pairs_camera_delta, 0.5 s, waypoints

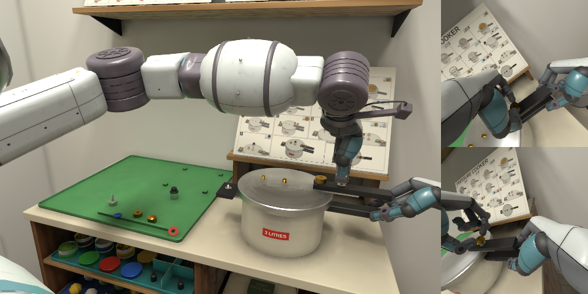R 353 143 672, -79 44 43, 32 -30 90, 11, tips 23 36 153, 23 80 154, 9 55 78. L 275 70 678, -2 95 32, -42 29 -86, 7, tips 25 -38 134, 27 -75 136, 9 -55 78. Base. Camera 455, 1 -95 -32

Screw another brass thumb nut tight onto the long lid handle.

R: position x=+0 y=+0 z=+0 rotation rx=-0.2 ry=+0.1 rz=+0.1 grip=-11 thumb thumb_x=+6 thumb_y=+31 thumb_z=-11 index index_x=+5 index_y=-29 index_z=-11 middle middle_x=+0 middle_y=+0 middle_z=+0 | L: position x=+1 y=-1 z=+2 rotation rx=-0.1 ry=+0.1 rz=+0.0 grip=-7 thumb thumb_x=+0 thumb_y=-15 thumb_z=-7 index index_x=+2 index_y=+14 index_z=-8 middle middle_x=+0 middle_y=+1 middle_z=+1 | base forward=+0 left=+0 turn_left=+0.0
